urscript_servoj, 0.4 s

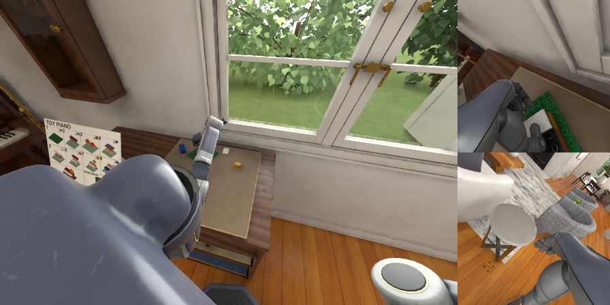R joints -13 68 42 96 -102 -115 47, 364 -420 1053, 2 -1 -100, -65 -76 -1, 96, tips 15 -12 123, 21 106 124, 4 106 125, -13 107 122, -28 104 102. L joints 52 45 -15 60 -20 -83 57, 428 657 823, 0 0 -100, 13 -99 0, 17, tips 16 -25 103, 17 -71 108, 6 -44 74, -9 -40 66, -21 -39 59. Torso joints 544. Base. Head 48 43. Camera 87 59 1411, 49 55 -68, 75 -67 0
servoj([-0.2310, 1.1922, 0.7378, 1.6770, -1.7738, -2.0031, 0.8141]) # right
rq_move(0) # right
set_thumb([0.015, -0.012, 0.123]) # right
set_index([0.021, 0.106, 0.124]) # right
set_middle([0.004, 0.106, 0.125]) # right
set_ring([-0.013, 0.107, 0.122]) # right
set_little([-0.028, 0.104, 0.102]) # right
servoj([0.9037, 0.7865, -0.2634, 1.0453, -0.3529, -1.4558, 0.9928]) # left
rq_move(210) # left
set_thumb([0.016, -0.025, 0.103]) # left
set_index([0.017, -0.071, 0.108]) # left
set_middle([0.006, -0.044, 0.074]) # left
set_ring([-0.009, -0.040, 0.066]) # left
set_little([-0.021, -0.039, 0.059]) # left
set_torso([0.544])
set_base([0.000, 0.000, 0.0000])
set_head([0.8424, 0.7504])

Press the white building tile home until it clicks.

servoj([-0.2318, 1.1950, 0.7352, 1.6738, -1.7769, -2.0053, 0.8147]) # right
servoj([0.9071, 0.7764, -0.2638, 1.0507, -0.3553, -1.4528, 0.9891]) # left
rq_move(201) # left
set_thumb([0.017, -0.021, 0.109]) # left
set_ring([-0.010, -0.040, 0.066]) # left
set_torso([0.543])
set_base([0.000, 0.000, 0.0004])
set_head([0.8398, 0.7499])
